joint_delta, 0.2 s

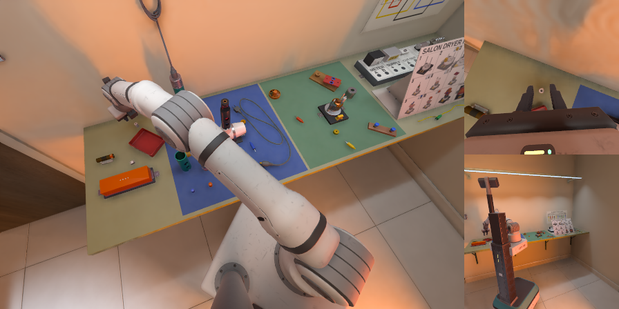R joints -77 67 52 -2 36 4, 243 802 76, 12 42 -90, 96 -26 0, 33. Torso joints 528. Base. Head 28 63. Camera -20 180 739, 40 21 -89, 47 -88 0

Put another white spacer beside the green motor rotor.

R499513504499484502500 B500500500
